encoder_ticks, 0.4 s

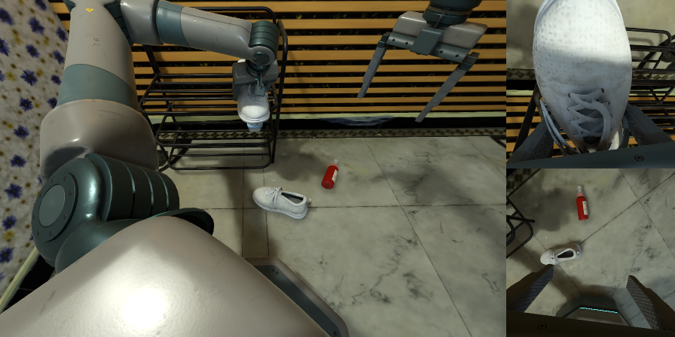R joints 110 -3 -91 62 -72 97 -114, 639 107 608, 0 0 -100, 0 -100 0, 128. L joints 121 67 -124 120 65 -92 -70, 566 519 490, 29 48 -82, -85 53 1, 92. Torso joints 159. Camera 108 55 878, 45 43 -78, 70 -72 0
3296,2016,1010,2755,1233,3152,749,128,3428,2806,640,3413,2791,1004,1246,92,159

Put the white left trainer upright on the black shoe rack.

3296,2016,1010,2754,1233,3153,749,128,3378,2811,658,3187,2767,1176,981,82,158
